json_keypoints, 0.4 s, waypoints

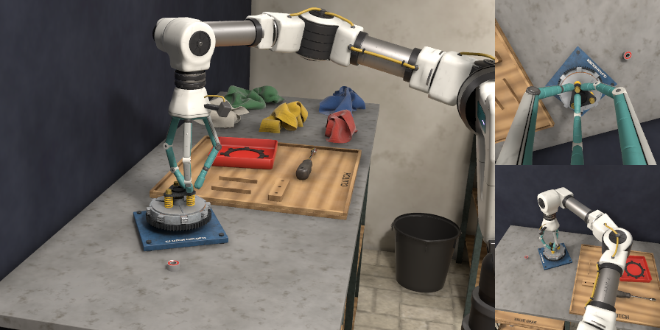R 637 7 106, 0 0 -100, 78 63 0, 16, tips 0 -15 200, 13 7 200, -12 7 199. Base. Camera 274 1241 609, 18 -92 -34, -98 -20 2
{"arm": {"points": [637.5, 6.3, 225.7, 623.5, -4.7, 105.7, 651.3, 18.0, 105.7], "thumb": [0.0, -14.6, 199.9], "index": [12.5, 7.1, 199.7], "middle": [-12.3, 6.8, 199.0]}, "base": [0.0, 0.0, 0.000]}

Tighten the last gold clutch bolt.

{"arm": {"points": [636.9, 6.3, 224.8, 626.2, -1.9, 104.8, 647.2, 15.1, 104.8], "thumb": [0.0, -8.6, 199.9], "index": [7.5, 4.1, 199.7], "middle": [-9.3, 4.8, 200.0]}}
